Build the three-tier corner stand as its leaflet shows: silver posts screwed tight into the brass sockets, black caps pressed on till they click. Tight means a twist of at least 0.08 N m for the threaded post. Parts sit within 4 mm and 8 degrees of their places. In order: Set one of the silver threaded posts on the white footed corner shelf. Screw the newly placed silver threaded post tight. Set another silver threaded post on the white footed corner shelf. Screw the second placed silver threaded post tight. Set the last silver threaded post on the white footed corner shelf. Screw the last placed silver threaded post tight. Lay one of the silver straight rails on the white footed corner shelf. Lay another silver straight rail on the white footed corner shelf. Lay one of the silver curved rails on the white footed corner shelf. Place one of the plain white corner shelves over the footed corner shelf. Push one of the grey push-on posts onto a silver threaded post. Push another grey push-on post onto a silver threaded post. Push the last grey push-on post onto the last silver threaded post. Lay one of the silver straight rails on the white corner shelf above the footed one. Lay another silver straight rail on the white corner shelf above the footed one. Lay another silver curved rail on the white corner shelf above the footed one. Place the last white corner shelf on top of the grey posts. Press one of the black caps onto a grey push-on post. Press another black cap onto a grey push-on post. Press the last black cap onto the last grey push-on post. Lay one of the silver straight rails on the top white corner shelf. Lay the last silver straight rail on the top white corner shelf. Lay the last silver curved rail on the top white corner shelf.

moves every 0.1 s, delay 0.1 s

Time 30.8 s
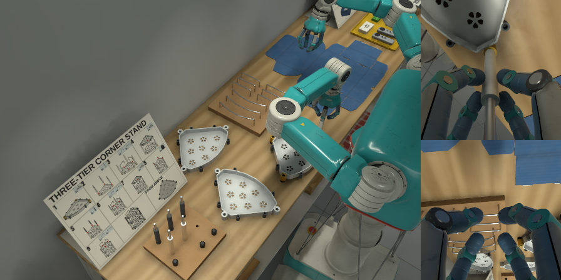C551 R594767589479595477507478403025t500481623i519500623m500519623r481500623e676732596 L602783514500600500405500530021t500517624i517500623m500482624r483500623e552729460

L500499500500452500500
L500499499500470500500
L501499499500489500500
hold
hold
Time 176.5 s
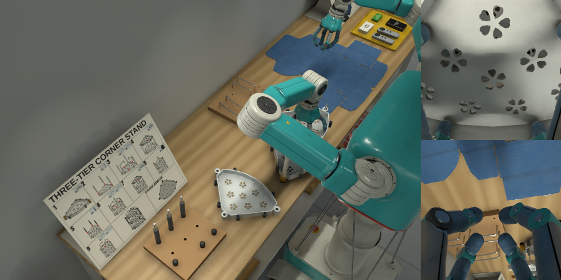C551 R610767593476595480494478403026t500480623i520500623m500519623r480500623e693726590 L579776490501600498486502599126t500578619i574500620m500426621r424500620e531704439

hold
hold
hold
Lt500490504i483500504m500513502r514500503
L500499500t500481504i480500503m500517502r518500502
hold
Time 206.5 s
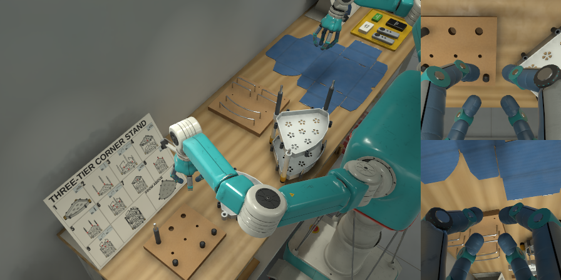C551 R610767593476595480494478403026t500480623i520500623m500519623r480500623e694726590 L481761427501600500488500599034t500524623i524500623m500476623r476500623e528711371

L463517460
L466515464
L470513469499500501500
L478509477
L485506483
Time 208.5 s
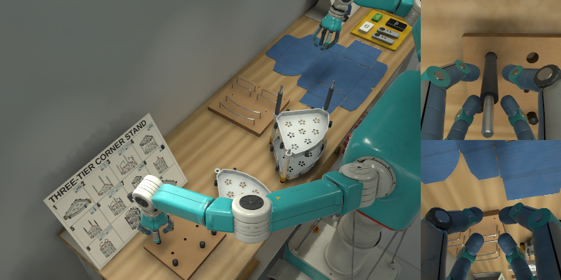C551 R610767593476595480494478403026t500480623i520500623m500519623r480500623e693726590 L458790403500600500487500599034t500524623i524500623m500476623r476500623e524724375

hold
Lt500495500i495500500m500505500r505500500
hold
Lt500495500i495500500m500505500
Lt500495500i495500500m500505500r505500500
Lt500495500i495500500m500505500r505500500
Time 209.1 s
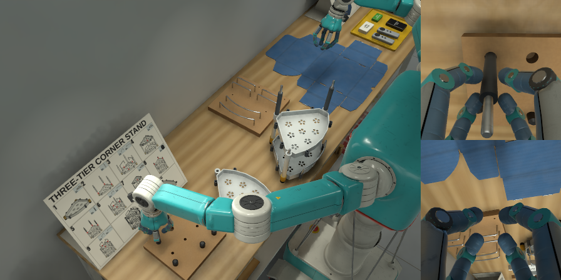C551 R610767593476595480494478403026t500480623i520500623m500519623r480500623e693726590 L458790403500600500487500599025t500519623i519500623m500481623r481500623e524724375

Lt500495500i495500500m500505500r505500500
Lt500495500i495500500m500505500r505500500
Lt500495500i495500500m500505500r505500500
Lt500495500i494500500m500506500r505500500
Lt500501500i499500500m500501500r503500500
Lt500496497i494500496m500507496r506500497
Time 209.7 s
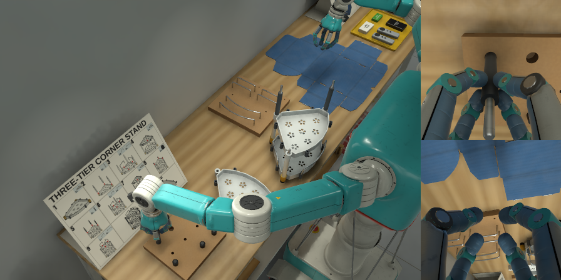C551 R610767593476595480494478403026t500480623i520500623m500519623r480500623e693726590 L458790403500600500487500599013t500512624i513500624m500486625r487500624e524724375

Lt500492495i489500493m500512493r510500494
Lt500489494i485500491m500515491r514500491
Lm500514492r513500492
Li486500493r512500493
hold
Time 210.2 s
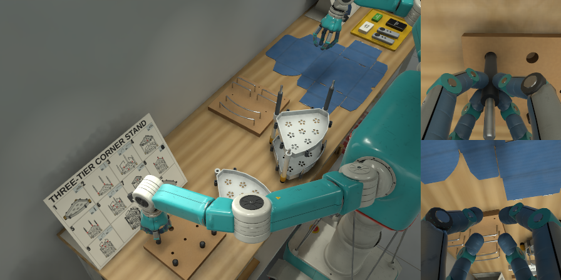C551 R610767593476595480494478403026t500480623i520500623m500519623r480500623e693726590 L458790403500600500487500599011t500512623i512500623m500488623r488500623e524724375

hold
L500491500
L500483500
L502476500
L505471503
L516470511500501500500
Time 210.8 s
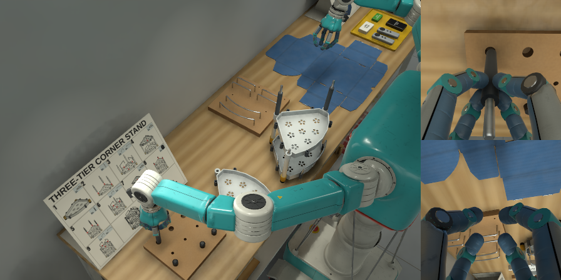C551 R610767593476595480494478403026t500480623i520500623m500519623r480500623e693726590 L458783403500600500487500599011t500512623i512500623m500488623r488500623e524721374

L528470520500502500500
L538474526501502500500
L544478530501502500500
L547479532500503499500
L547479533500503499500e506488496
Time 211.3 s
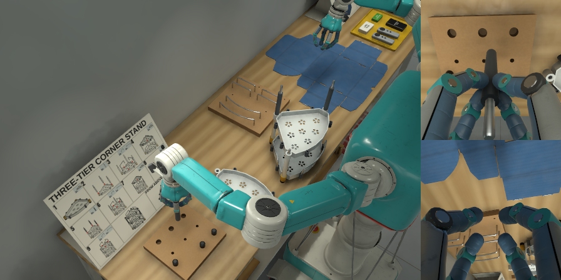C551 R610767593476595480494478403026t500480623i520500623m500519623r480500623e693726590 L476769416499600500491500600011t500512623i512500623m500488623r488500623e530714367

L547478534501503499500e504489499
L548479533501503499500e502491502
L547480532e499492506
L547479533500502499500e497492510
L547479533500503499500e495491515
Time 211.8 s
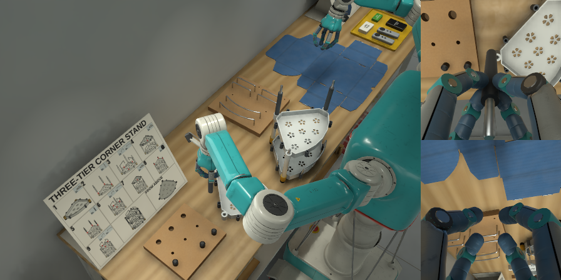C551 R610767593476595480494478403026t500480623i520500623m500519623r480500623e693726590 L502759435500600500496500600011t500512623i512500623m500488623r488500623e531708367

L547479533500503500500e494490519
L547479533501503500500
L548479533501503499500
L548479532500503499500
L547479532
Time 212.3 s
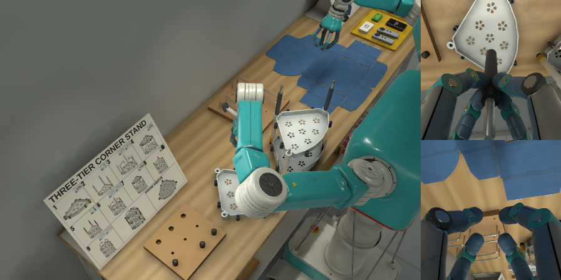C551 R610767593476595480494478403026t500480623i520500623m500519623r480500623e694726590 L528748453500600500502500600011t500512623i512500623m500488623r488500623e528703379

L547479532501502499500e500482539
L547478533501503499500e503480541
L547478532500503500500e505480544
L547479532500503500500e508481545
L543481529e511483541
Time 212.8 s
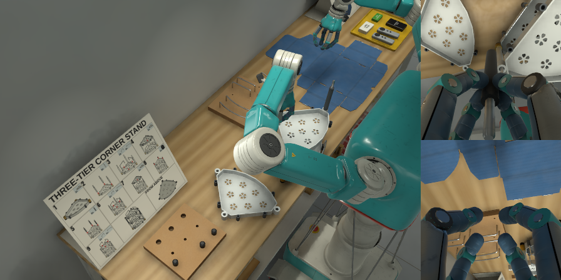C551 R610767593476595480494478403026t500480623i520500623m500519623r480500623e694726590 L551738469500600500507500600011t500512623i512500623m500488623r488500623e527693401

L537483526501502499500e513486536
L529487520
L520491513500501500500
L511494506500501500500
hold
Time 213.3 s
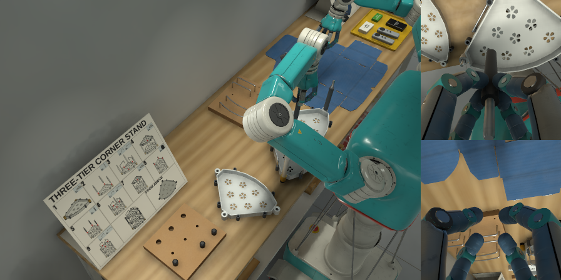C551 R610767593476595480494478403026t500480623i520500623m500519623r480500623e693726590 L569730483500600499510501599011t500512623i512500623m500488623r488500623e533686419

hold
hold
hold
B500500501
B500500510
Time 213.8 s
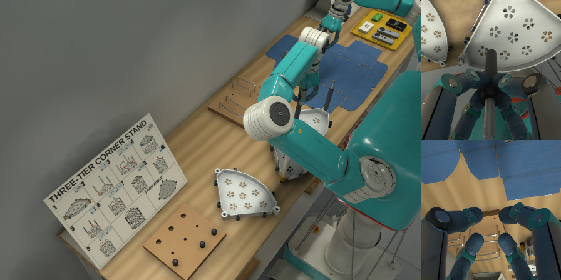C551 R610767593476595480494478403026t500480623i520500623m500519623r480500623e693726590 L569730483500600500511500599011t500512623i512500623m500488623r488500623e534686420

B500500527
Li486501493r512501494 B500500545
R499498498 L500499498i486501493r512501494 B500502555
R498499499 Li486501493r512501494 B500503558
Li487501493r512501494 B500505554
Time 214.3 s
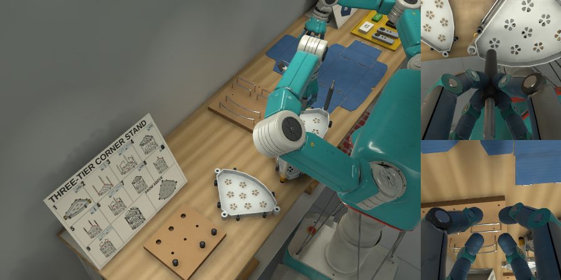C551 R595767589478595477506478403026t500480623i520500623m500519623r480500623e678726596 L567730474500600500499500600011t500512623i512500623m500488623r488500623e538686408

Li487501493r512501494 B500507542
Li487501493r512501494 B500509524
R501499501 Li486501493r512501494
R503498501 L502498500i486501493r512501494
Li487501493r512501494
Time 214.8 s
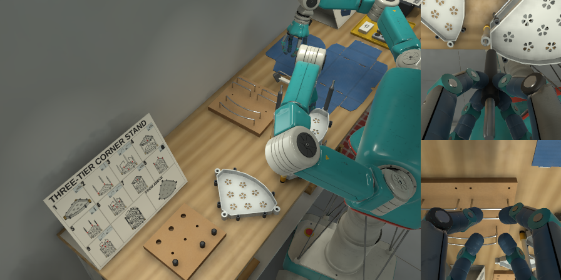C551 R578767583482595475518478404026t500480623i520500623m500519623r480500623e660727599 L565730465500600500487500599011t500512623i512500623m500488623r488500623e545686396

Li487502493r512502494
Li487502493r512502494
Li486502493r512502494
Li486502493r512502494
Li486502493r512502494
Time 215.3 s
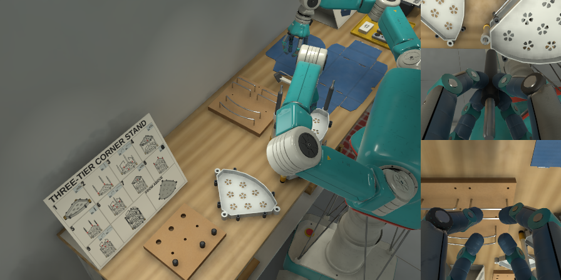C551 R579767582482595475518478404026t500480623i520500623m500519623r480500623e661726599 L566730465500600500487500599011t500512623i512500623m500488623r488500623e546686395

Li486502493r512502494
Li486502492r512502493
L501499499500498500500i486502492r512502493 B500500500
L500499498500493500500i486502492r512502493
L500500497500486500500i487502493r512502494
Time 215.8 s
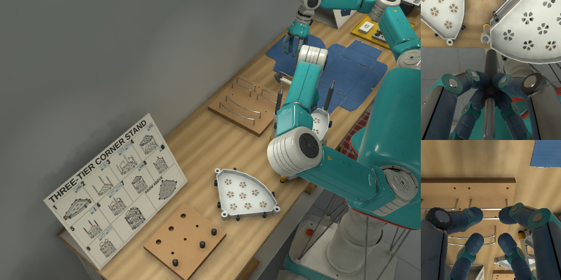C551 R579767582482595475518478404026t500480623i520500623m500519623r480500623e661726599 L566730465500600500484500599011t500512623i512500623m500488623r488500623e547686395

L498502497500478500500i487502493r512502494
L497504497500473500500i487502493r512502494
R502498500 L498507496500473500500i487502493r512502494
L499510496500479500500i487502493r512502494
L500512498500489500500i487502493r512502494
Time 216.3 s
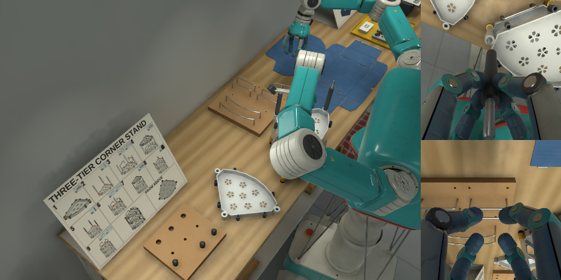C551 R579767582482595475518478404026t500480623i520500623m500519623r480500623e661726599 L564733463500600500444500583011t500512623i512500623m500488623r488500623e547684393

L500511499i487502493r512502494
L501505499i487502492r512502493
Li487502492r512502493
Li486502492r512502493
Li486502493r512502494
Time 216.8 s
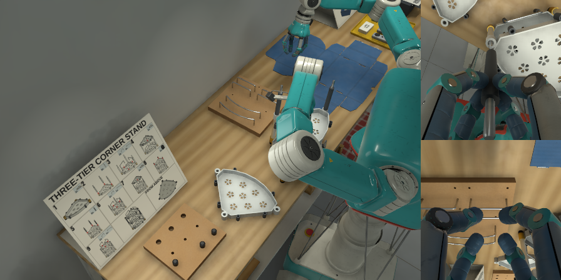C551 R579767582482595475518478404026t500480623i520500623m500519623r480500623e661726599 L564737463500600500439500579011t500512623i512500623m500488623r488500622e546686392

L501502500i486502493r512502494
L501509500499500500500i486502493r512502494
L501515500498500500500i486502493r512502494e498502505
L500516500i486502493r512502494
L501514500i486502493r512502494
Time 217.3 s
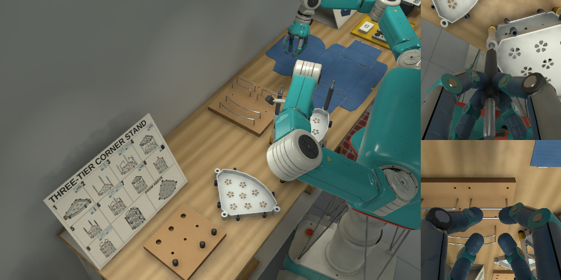C551 R579767582482595475518478404026t500480623i520500623m500519623r480500623e661726599 L564742463500600498439502580011t500512623i512500623m500488623r488500623e546686393

L501511500i486502492r512502493
L501506500i486502492r512502493
Li486502492r512502493
Li486502493r512502494
L501499499i487502493m500513493r512502494
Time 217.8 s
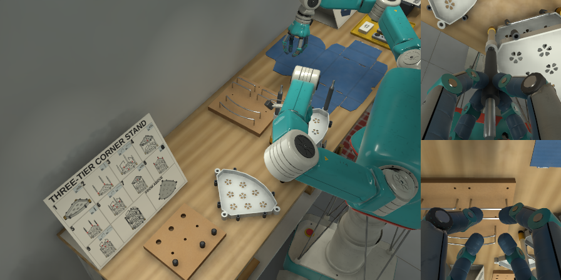C551 R579767582482595475518478404026t500480623i520500623m500519623r480500623e661726599 L564747463500600498439502580011t500512623i512500623m500488623r488500622e545688394

R500499499 Li486502493r512502494
L501500499i486502493r512502494
L501504499i486502492r512502493
L501508499i486502492r512502493
L501509500i486502492r512502493
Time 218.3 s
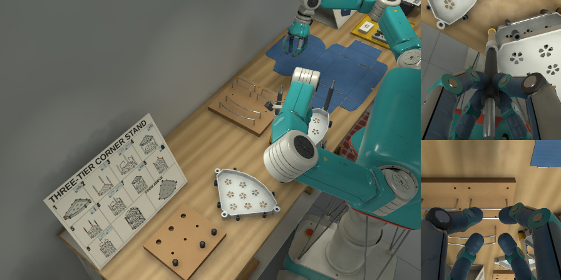C551 R579767582482595475518478404026t500480623i520500623m500519623r480500623e661726599 L564748463500600498439502579011t500512623i512500623m500487623r488500623e544688394

L501507500i486502492r512502494
Li486502492r512502494
Li487502492r512502494
Li487502493r512502494
Li487502493r512502494
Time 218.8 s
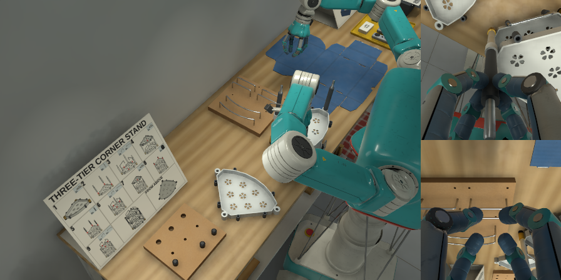C551 R579767582482595475518478404026t500480623i520500623m500519623r480500623e661726599 L564751463500600498439501579011t500512623i512500623m500488623r488500622e543690395

R499500498 Lt500495498i492501497m500507497r507501497
R496504494 Lt500499500i499500500m500501500r501500500
R491510488 Lt500501500i501500500m500499500r499500500
R485516481 Lt500503500i502500500m500497500r497500500
R480522475 L500497499t500504499i503500499m500496499r496500499
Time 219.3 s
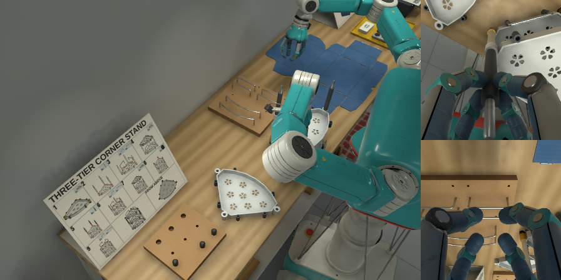C551 R576771579482595475518478404026t500480623i520500623m500519623r480500623e658728599 L564751463500600498439501579014t500513623i514500623m500486624r487500623e543690395

R476526470 L500490499t500508500i507500500m500493500r492500500
R475527470 L501482500t500515500i515500500m500485500r485500500
R477524472 L501478500t500521500i522500500m500479500r478500501
R482520477 L499473499500499500500t500526500i527500500m500474500r473500501
R488513484 L497467497500498500500t500527500i529500500m500471500r471500500
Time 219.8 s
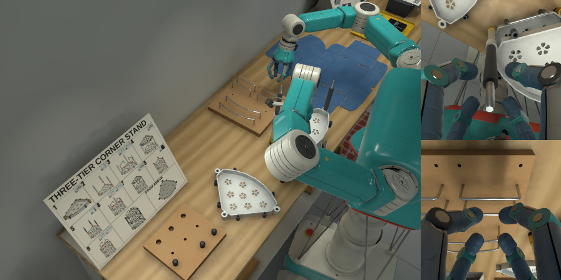C551 R564784565482595475518478404026t500480623i520500623m500519623r480500623e645737596 L564745463500600498439501580041t500528623i526500623m500474623r474500623e545688394

R493507491 L489466491500493501500t500528500i530500500m500470500r470500500
R498502496 L475471480500485501500t500522500i525500500m500475500r476500500
L463485471501479500500r485500499e505501465
Re500498500 L457505466501477500500m500493499r493500499
L456518465500475501500
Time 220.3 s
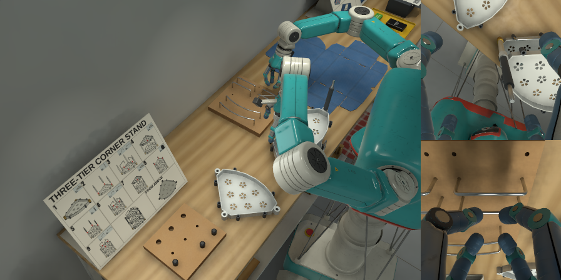C551 R561788560482595475518478404026t500480623i520500623m500519623r480500623e640740595 L551731453501600500422500562118t500565623i566500624m500434624r435500624e548685383

L457523465499475501500t500501500
L457524465499475500500
L457523465500476500500
L457523465500476501500
L458525466500476501500
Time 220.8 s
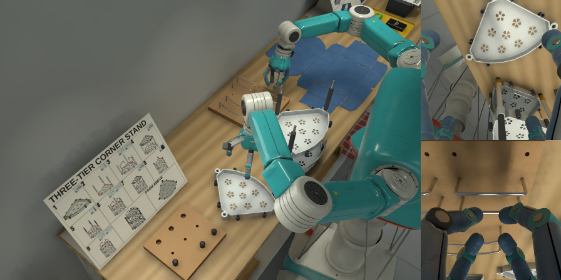C551 R561788560482595475518478404026t500480623i520500623m500519623r480500623e640739595 L527744434501600500402501520120t500567623i567500624m500434623r434500623e548693366

L463529470500479501500
L473535477499484501500
L484536485499490501500
L493528493500495500500
L499517497e499503501
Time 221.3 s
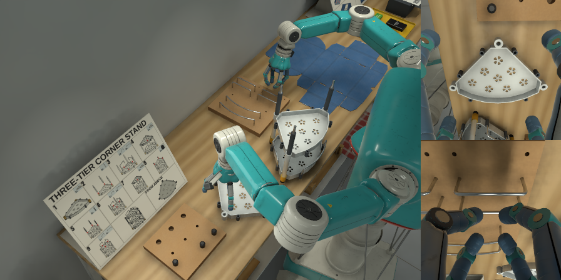C551 R561788560482595475518478404026t500480623i520500623m500519623r480500623e640739595 L511762421500600500401500489120t500567623i567500624m500434623r434500623e548702359

L501506499
hold
L501498500
hold
R500502500
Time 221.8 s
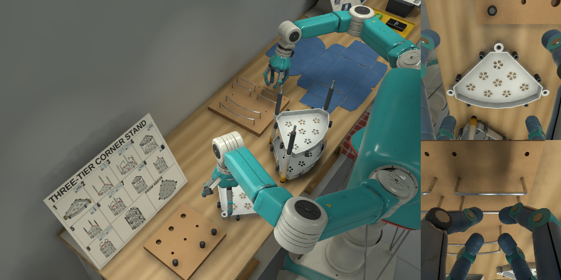C551 R561788560482595475518478404026t500480623i520500623m500519623r480500623e640739595 L511765421500600500401500488120t500567623i567500624m500434623r434500623e547703359

R500508500
R501514499
R501521499
R501523500
R501518500
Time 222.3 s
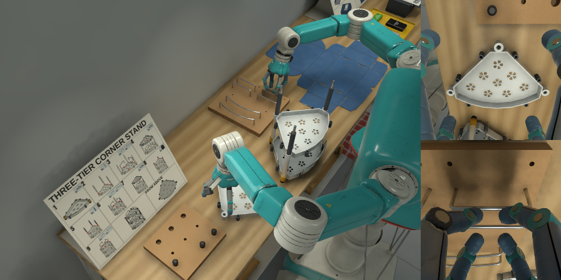C551 R561796560482595475518478404026t500480623i520500623m500519623r480500623e640743594 L511765421500600500401500488120t500567623i567500624m500434623r434500623e547703359

R501511499
R501504499
hold
R500499500
hold
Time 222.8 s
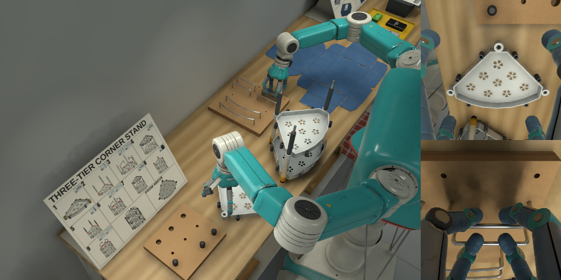C551 R561800560482595475518478404026t500480623i520500623m500519623r480500623e640746594 L511765421500600500401500488120t500567623i567500624m500434623r434500623e547703359

hold
Rt500506499i496500500m500496500r504500500
hold
Rt500505500i496500500r504500500
Rt500504500i495500500m500496500r505500500
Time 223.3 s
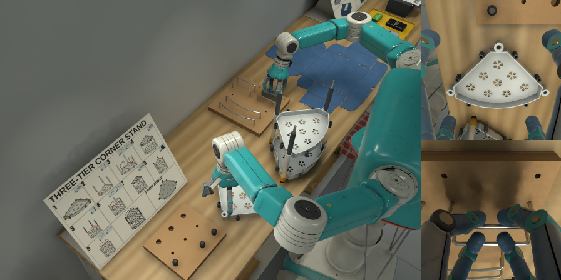C551 R561801560482595475518478404018t500485623i517500623m500517623r483500623e640746594 L511765421500600500401500488120t500567623i567500624m500434623r434500623e547703359

Rt500504500i495500500m500496500
Rt500505500i495500500m500496500r505500500
Rt500504500i495500500m500495500r505500500
Rt500504500i495500500m500495500r505500500
Rt500499500i495500500m500495500r500500499
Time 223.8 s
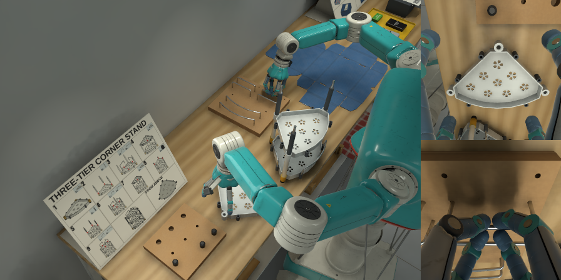C551 R560800560482595475518478404008t500490623i511500623m500512623r488500624e640746594 L511765421500600500401500488120t500567623i567500624m500434623r434500623e547703359

Rt500499500m500500499r499500500
Rt500510494i486500491m500486491r515500491
Rt500521487i473500479m500473479r529500480
Rt500524483i468500472m500468474r533500473
Rt500517488i475500480m500475481r526500480
Rm500475481
Rt500517488i474500479m500474480r526500480
Rt500518487i473500478m500473479r527500478
Rt500519486i472500476m500473477r528500477
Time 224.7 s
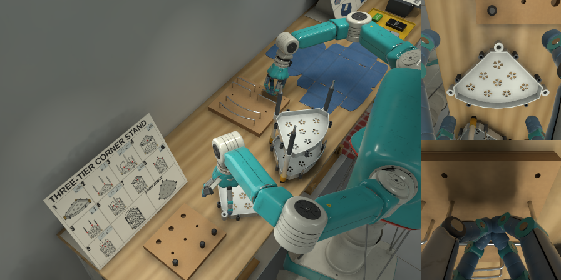C551 R561800560482595475518478404000t500495621i506500622m500507622r493500622e640746594 L511765421500600500401500488120t500567623i567500624m500434623r434500623e547703359

Rm500472476r529500476
R501496500t500520485i471500474m500471475r530500475
R501491500t500521484i470500473m500470474r531500473e500492501
R501485500501501500500t500521483i469500472m500469473r531500472
R501482499t500522482i468500470m500469471r532500470
R500477499503500498500i468500469m500468470
R500466500506500495500
